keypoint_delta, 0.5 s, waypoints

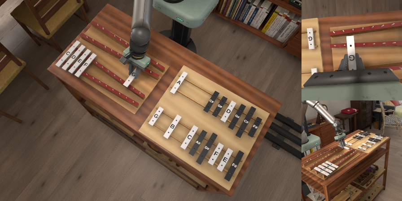R -101 987 478, -20 94 -29, -83 0 56, 22. Base. Camera 1942, -2 94 33, 100 2 0

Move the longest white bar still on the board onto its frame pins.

R334502544493499504508499494
